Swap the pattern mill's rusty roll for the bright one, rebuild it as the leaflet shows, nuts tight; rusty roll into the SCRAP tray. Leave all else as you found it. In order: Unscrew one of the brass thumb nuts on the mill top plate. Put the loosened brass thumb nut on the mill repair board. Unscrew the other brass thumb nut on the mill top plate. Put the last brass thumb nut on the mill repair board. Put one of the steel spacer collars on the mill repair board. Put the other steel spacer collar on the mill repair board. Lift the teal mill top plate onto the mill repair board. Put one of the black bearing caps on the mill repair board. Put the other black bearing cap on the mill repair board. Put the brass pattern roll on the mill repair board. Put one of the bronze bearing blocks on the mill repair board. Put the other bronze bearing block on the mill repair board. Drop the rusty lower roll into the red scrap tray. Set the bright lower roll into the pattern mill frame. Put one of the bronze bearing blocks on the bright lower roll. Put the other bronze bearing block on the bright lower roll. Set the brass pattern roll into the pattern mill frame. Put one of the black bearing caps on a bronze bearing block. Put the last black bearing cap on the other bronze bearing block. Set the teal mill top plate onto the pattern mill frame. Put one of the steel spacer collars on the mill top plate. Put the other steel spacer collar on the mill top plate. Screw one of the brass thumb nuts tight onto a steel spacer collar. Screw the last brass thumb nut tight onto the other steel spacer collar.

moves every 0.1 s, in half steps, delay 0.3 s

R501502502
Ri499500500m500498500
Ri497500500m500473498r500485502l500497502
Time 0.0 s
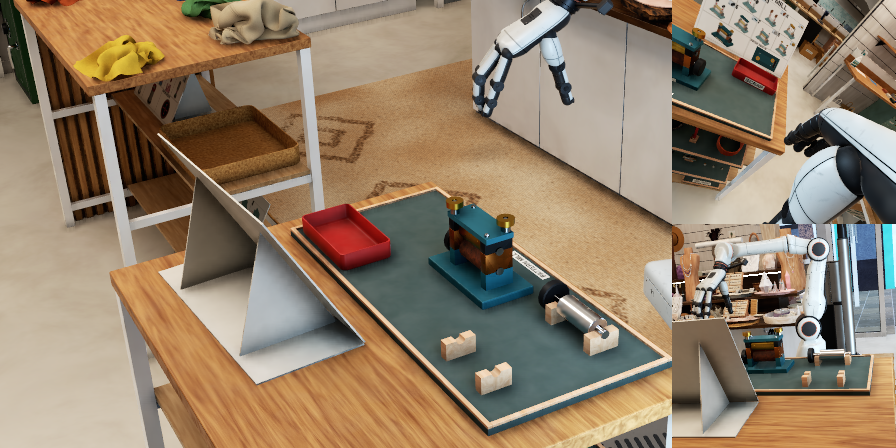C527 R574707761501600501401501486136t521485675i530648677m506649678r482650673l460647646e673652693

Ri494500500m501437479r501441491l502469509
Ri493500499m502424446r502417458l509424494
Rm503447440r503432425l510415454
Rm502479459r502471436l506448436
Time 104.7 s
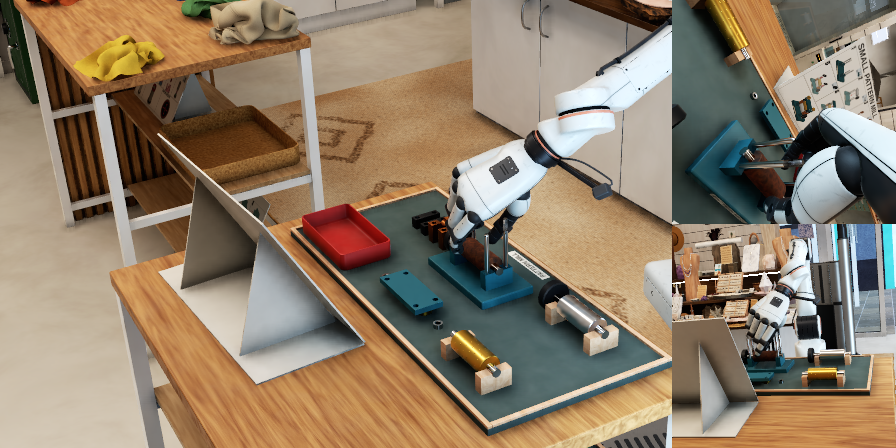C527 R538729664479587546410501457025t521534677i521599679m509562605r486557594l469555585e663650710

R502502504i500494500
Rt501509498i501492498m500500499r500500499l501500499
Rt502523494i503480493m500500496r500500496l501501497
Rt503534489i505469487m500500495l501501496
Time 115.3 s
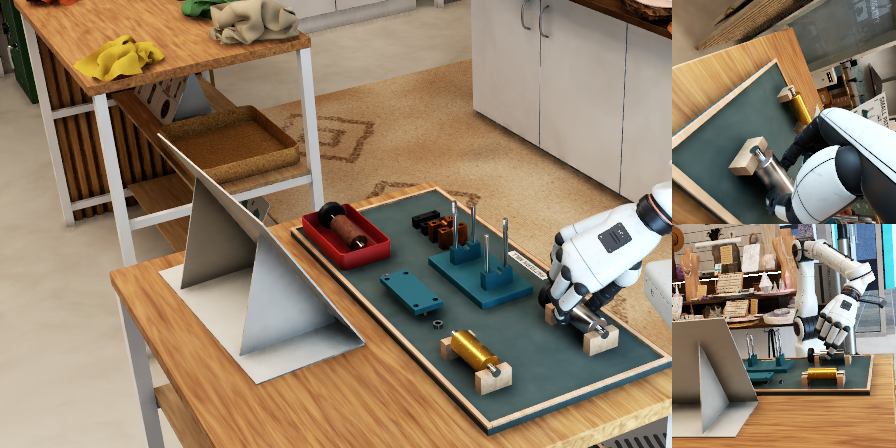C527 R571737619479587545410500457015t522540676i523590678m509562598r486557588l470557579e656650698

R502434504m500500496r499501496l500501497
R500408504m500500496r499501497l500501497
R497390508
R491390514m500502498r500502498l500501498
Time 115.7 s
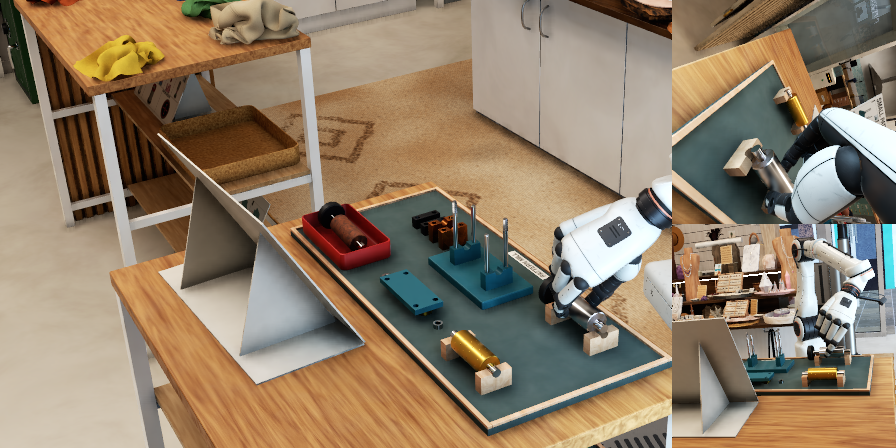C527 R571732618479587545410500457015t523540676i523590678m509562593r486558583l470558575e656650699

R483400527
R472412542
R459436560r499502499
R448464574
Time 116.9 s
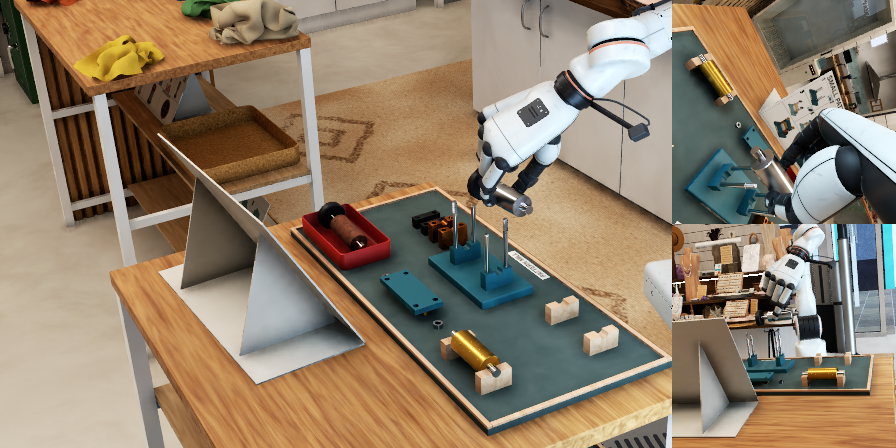C527 R545699652480587545410501457016t523540676i524590678m509564589r485561579l469559572e664650710

R493530513
R499512503
hold
hold
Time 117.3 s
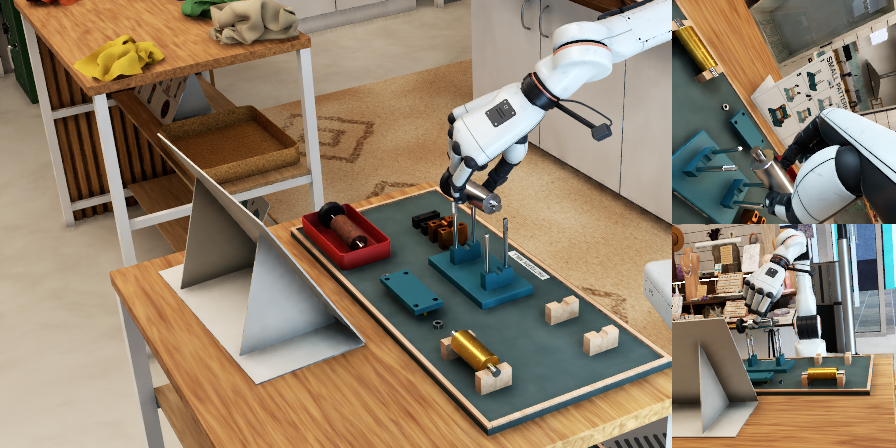C527 R537705664480587545410501457016t522540676i524590678m509564589r485561579l469559572e664650710

R507514501504502503500
R511534499505504504500
R509558500t504534488
R503572501503500501500
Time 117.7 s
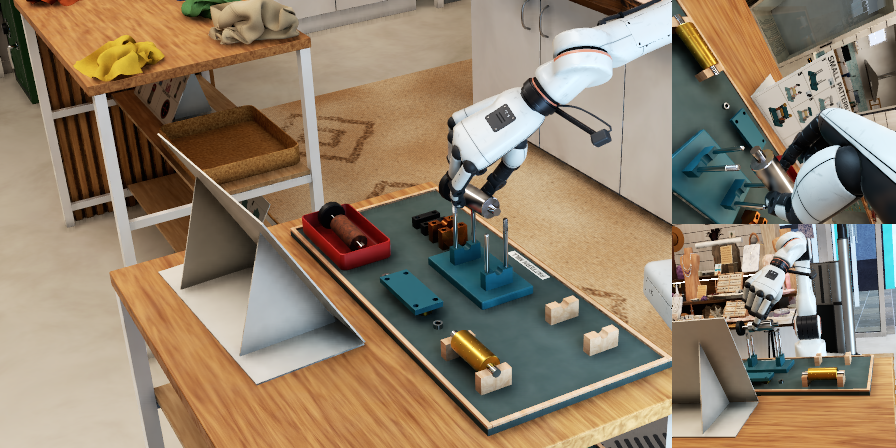C527 R536706664479587545410500457016t522540676i524590678m509564589r485561579l469559572e665650710

R501574502
R503562501
R503534501
hold
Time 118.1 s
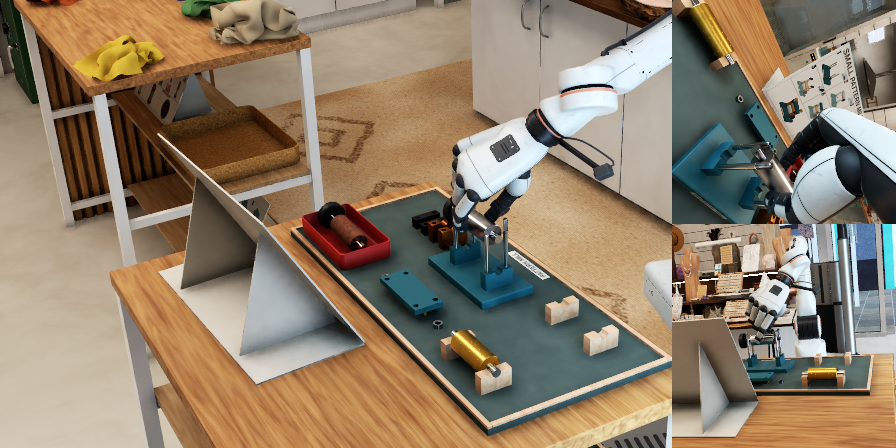C527 R537720664479585548409501458016t524540676i524590678m509564589r485561579l469559572e664650710

hold
hold
R504500503501496502500
R504506503504494503500
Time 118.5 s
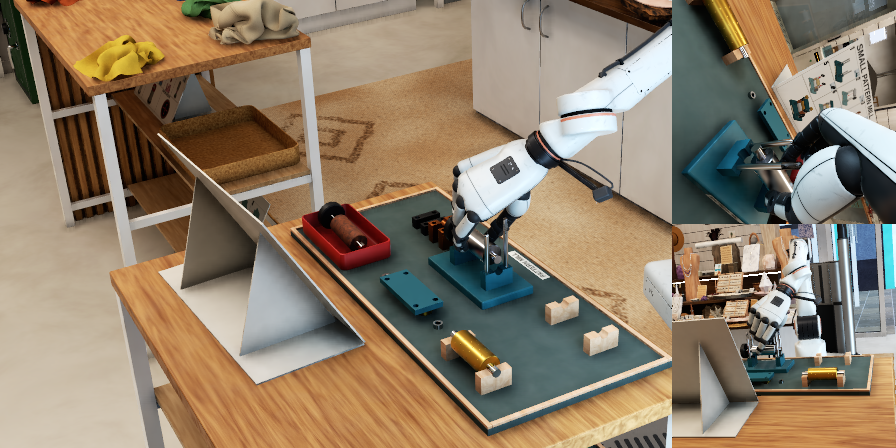C527 R537727663478585548409500458016t524540676i524590678m509564589r485561579l469559572e663650709

R504514503503496501500
R501520502
R501522502
R503518501
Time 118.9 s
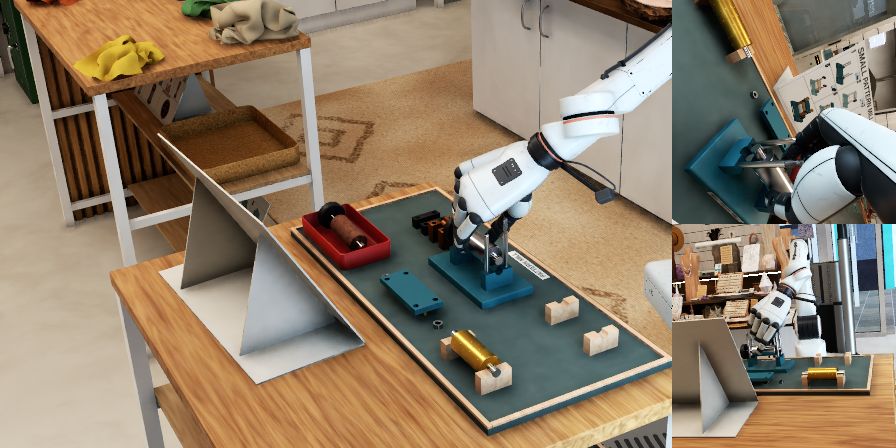C527 R538728664476584548410500456016t524540676i524590678m509564589r485561579l469559572e663650710

R503510501
hold
hold
R502502504t501517496i501483495
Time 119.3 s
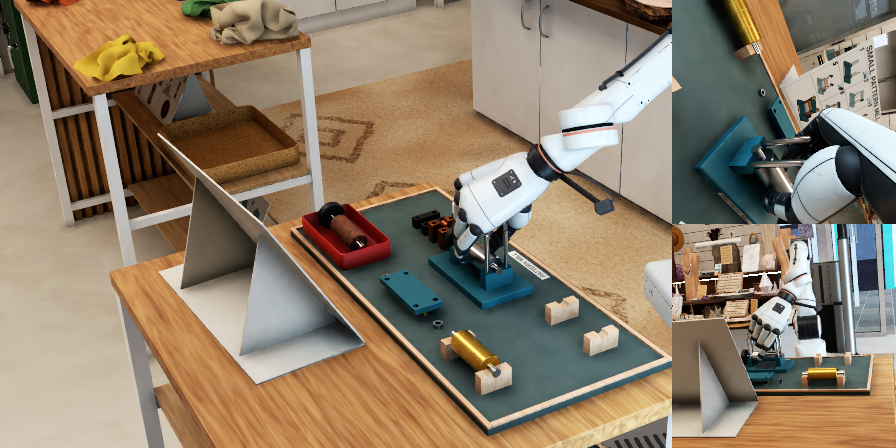C527 R537732664476584548410500456016t524540676i524590678m509564589r485561579l469559572e662650709

Rt501500500i500499500
Rt500499500i500501500
R502498504t500499500i501501500
R502474504t500499500i501502500
R501446502t500498500i500502500
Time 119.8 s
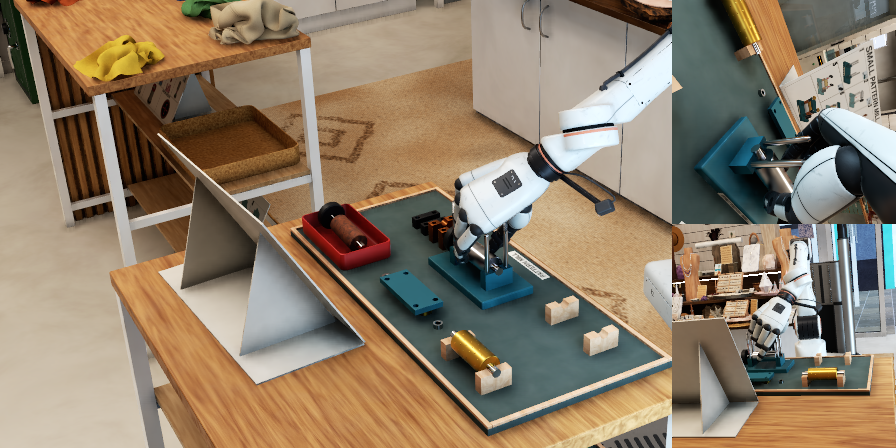C527 R537732664476584548410500455018t524538677i524591678m509564589r485561579l469559572e663650709

R503420501t499494500i499507500m500498506r500498505l501498505
R502410504497500499500t498495500i498506500m500497510l500498504
R499406516491500496500t498497500i498505500m500498511r500498509l501497508
R494416532484500490500i498503500m500500508r500498507l501499504
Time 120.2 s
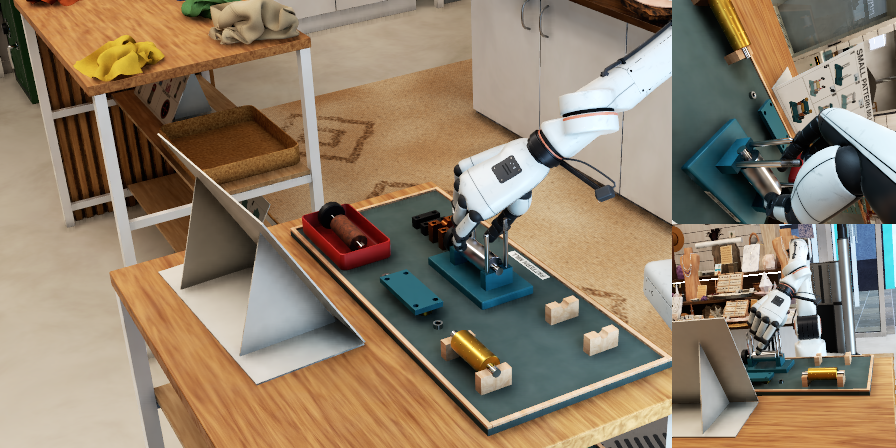C527 R537724664476584548410500456021t524536677i525594678m509564590r485561579l469559572e664650710

R487444561476500488500t499494500i499507500m500500505r500500505
R482474586470502486500i499506500m500500503r500500503l500500502
R477494600469502487500m500500502r500500503
R478506597469502487500t500499500l500500502
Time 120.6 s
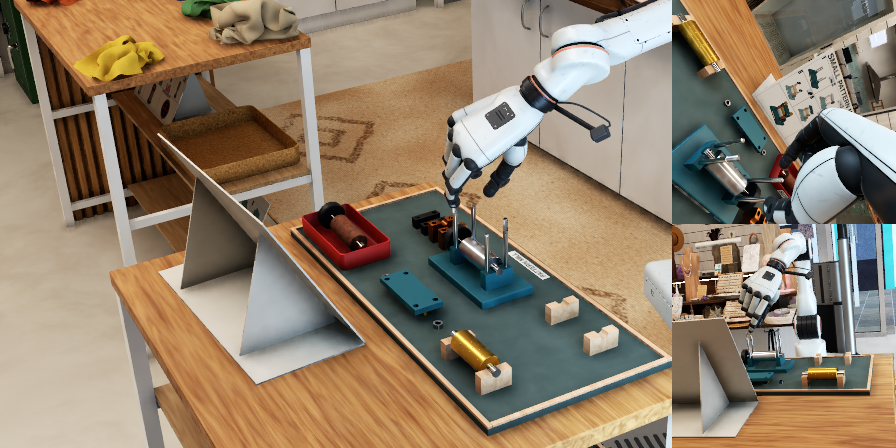C527 R536705668480589541411500455028t522532677i522601678m509562602r486558590l469556580e667650712

R482532582470502486500r500499502l501500502
R484560565470502486500l501500502
R489582544470502486500l501500502
R495588530471502488500
